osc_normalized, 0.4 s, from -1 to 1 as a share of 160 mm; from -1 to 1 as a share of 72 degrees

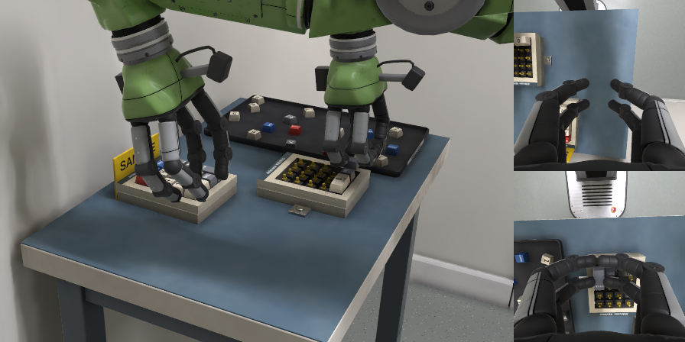R 361 10 46, -15 0 -99, 1 100 0, 0, tips 18 -10 128, 18 5 126, -18 13 131, -18 -14 131. L 477 251 101, -31 -11 -95, -2 99 -11, 30, tips 18 23 146, 18 -23 147, -18 -23 147, -18 23 147. Base. Camera 126 841 452, 38 -81 -44, -90 -44 2

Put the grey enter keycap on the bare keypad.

[0.000, -0.003, -0.026, 0.000, 0.000, 0.000, 0.99, 0.000, 0.000, 0.000, 0.000, 0.000, 0.000, 0.000, 0.000, 0.000, 0.000, 0.000, 0.000, 0.000, 0.000, 0.000, 0.000, 0.000, 0.000, 0.53, 0.000, 0.000, 0.000, 0.000, 0.000, 0.000, 0.000, 0.000, 0.000, 0.000, 0.000, 0.000, 0.000, 0.000, 0.000]
